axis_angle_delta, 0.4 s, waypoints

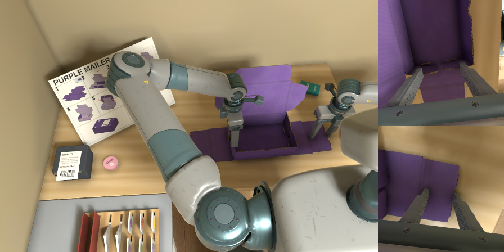R 518 -244 14, 0 4 -100, 1 -100 -4, 56. L 512 117 85, -3 -7 -100, -100 -1 3, 86. Base. Camera -111 297 1081, 56 -2 -83, -8 -100 -3

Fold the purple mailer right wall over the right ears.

right position: 0.1 1.2 4.4; rotation: 0.98 -0.05 0.18 0.6; gripper: 5.5
left position: -0.1 0.0 -0.7; rotation: -0.48 -0.87 0.09 0.3; gripper: 8.7
base: 0.0 0.0 0.0
